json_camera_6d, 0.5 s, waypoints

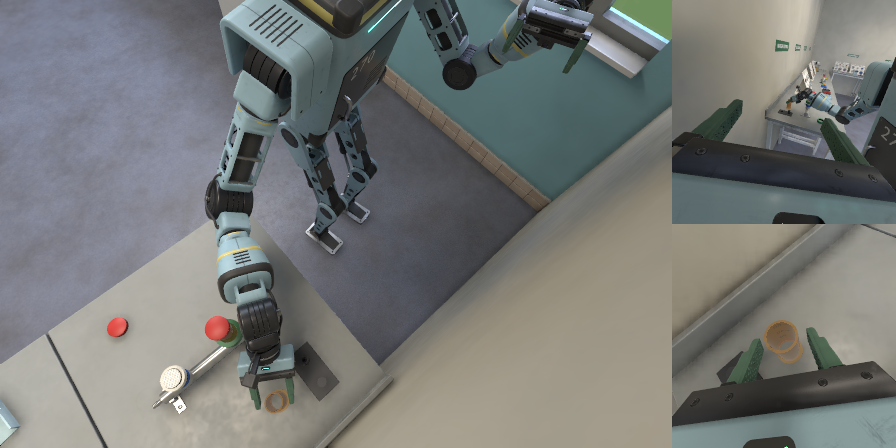R -134 381 780, 10 93 34, -99 13 -7, 61. L 398 -333 707, -55 79 -28, -83 -47 29, 110. Base. Camera 941, 1 -40 -92
{"right": {"position": [-0.134, 0.381, 0.780], "rotation": [0.112, 0.334, -0.936, -0.989, 0.131, -0.072], "gripper": 0.061}, "left": {"position": [0.398, -0.333, 0.707], "rotation": [-0.100, -0.389, -0.916, -0.832, -0.472, 0.292], "gripper": 0.110}, "base": [0.000, 0.000, 0.000]}

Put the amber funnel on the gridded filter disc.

{"right": {"position": [-0.134, 0.391, 0.791], "rotation": [0.102, 0.341, -0.934, -0.990, 0.129, -0.061], "gripper": 0.061}, "left": {"position": [0.398, -0.333, 0.706], "rotation": [-0.100, -0.390, -0.915, -0.832, -0.472, 0.292], "gripper": 0.110}, "base": [0.000, 0.000, 0.000]}
